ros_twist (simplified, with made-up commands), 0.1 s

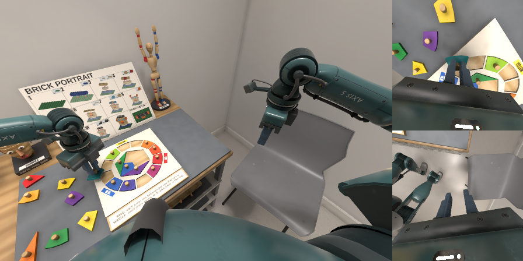R 352 -291 205, 0 0 -100, 71 -70 -1, 28. L 455 266 74, -6 12 -99, 84 -53 -12, 11. Base. Camera 108 -20 534, 69 -17 -71, -24 -97 0

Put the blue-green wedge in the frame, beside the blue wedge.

right_twist: {linear: {x: 0.000, y: 0.000, z: 0.000}, angular: {x: 0.00, y: 0.00, z: 0.00}}
right_gripper: {position: 0.028}
left_twist: {linear: {x: -0.028, y: -0.063, z: -0.006}, angular: {x: 0.20, y: -0.24, z: 1.50}}
left_gripper: {position: 0.000}
cmd_vel: {linear: {x: 0.000, y: 0.000}, angular: {z: 0.00}}
